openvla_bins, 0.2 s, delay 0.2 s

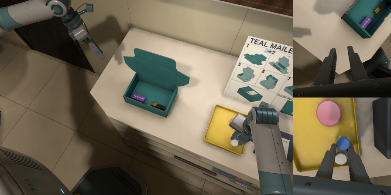R 386 179 873, 9 44 89, 74 58 -36, 26. L -208 -194 919, 39 53 75, 37 65 -66, 26. Base. Camera 934, -9 -44 -89

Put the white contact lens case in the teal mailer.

94 102 129 126 125 121 49 128 128 128 128 128 128 52 128 128 128
